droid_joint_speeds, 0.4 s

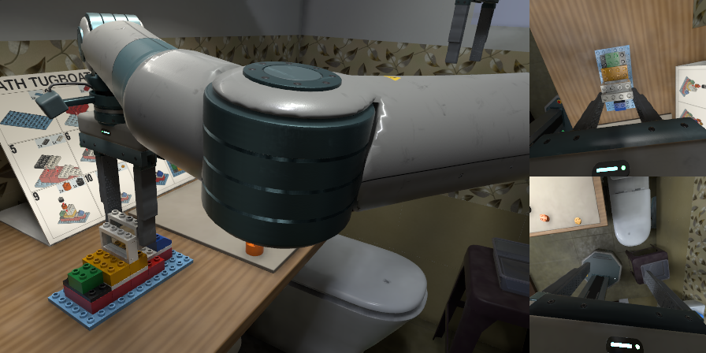R joints 124 41 -83 122 -52 100 -94, 407 -167 322, 0 0 -100, 0 -100 0, 128. L joints 86 78 -79 90 -91 97 -65, 531 614 85, 0 0 -100, 97 23 0, 63. Torso joints 675. Camera 32 829 385, 66 -65 -38, -68 -73 5

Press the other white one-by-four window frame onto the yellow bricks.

[0.00, 0.00, 0.00, 0.00, 0.00, 0.00, 0.00, 0.00, -0.03, 0.00, -0.01, 0.00, -0.01, -0.04, 0.00, 0.59, 0.000]
